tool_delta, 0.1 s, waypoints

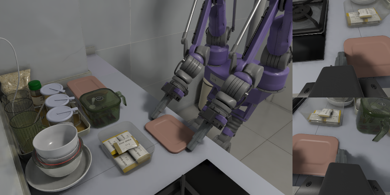R 46 531 671, -59 68 -43, -59 0 81, 0. L 164 531 512, -57 71 -42, -59 0 81, 0. Camera 546, 1 55 83, 100 -3 0

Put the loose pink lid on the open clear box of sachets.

R516495487500500500501 L516505487500500500500
